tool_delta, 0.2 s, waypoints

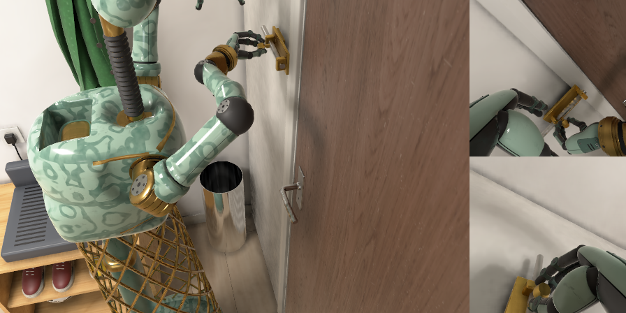R 36 595 990, 91 26 34, -26 -30 92, 13, tips 13 22 104, 21 49 105, 4 47 105. L -56 453 944, 0 100 0, -98 0 -19, 81, tips 13 10 103, 18 -89 104, 3 -89 105. Camera 1947, -4 71 70, 100 5 0

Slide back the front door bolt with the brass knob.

R501504481498501501503t500499499i501503499m500503499 L499506499500500500500
